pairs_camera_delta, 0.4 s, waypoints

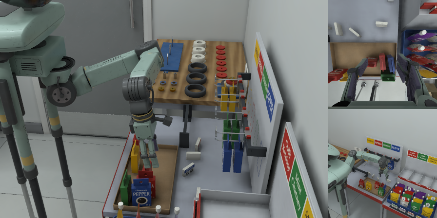R -35 149 1151, 18 85 50, -12 52 -85, 74. Base. Camera 918, 0 -85 -52

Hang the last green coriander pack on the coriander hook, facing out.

position x=-86 y=+25 z=+1 rotation rx=+0.0 ry=-0.6 rz=+0.9 | base forward=+0 left=+0 turn_left=+0.0
